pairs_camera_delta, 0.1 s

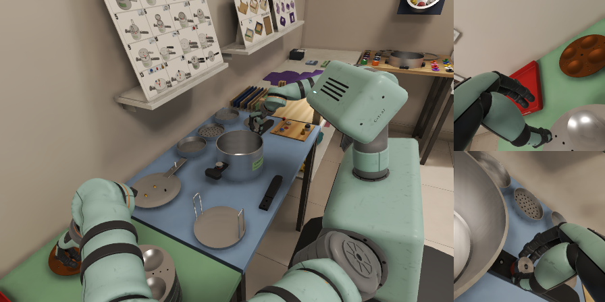R 128 -91 1142, 6 83 55, -64 -39 66, 19, tips 12 21 104, 20 52 105, 5 54 105. L -282 223 533, 5 83 56, 100 0 -9, 44, tips 12 -11 105, 17 -67 105, 3 -68 105. Base. Camera 685, -5 -83 -56

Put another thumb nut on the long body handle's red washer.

R: position x=-2 y=+0 z=+2 rotation rx=+1.5 ry=+22.1 rz=+15.0 grip=-15 thumb thumb_x=+1 thumb_y=+11 thumb_z=-2 index index_x=-1 index_y=-4 index_z=-1 middle middle_x=+0 middle_y=-5 middle_z=-2 | L: position x=-1 y=+0 z=+0 rotation rx=+0.0 ry=+0.0 rz=-0.1 grip=-1 thumb thumb_x=+0 thumb_y=+0 thumb_z=+0 index index_x=+0 index_y=+1 index_z=+0 middle middle_x=+0 middle_y=+0 middle_z=+0 | base forward=+0 left=+0 turn_left=+0.0
